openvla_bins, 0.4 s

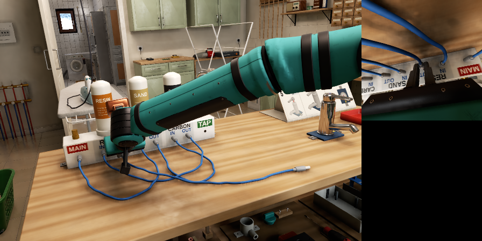R -187 104 880, -25 39 89, -93 17 -34, 13. Base. Camera 398, -6 -95 -30

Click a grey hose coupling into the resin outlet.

127 127 130 127 128 128 1 128 128 128
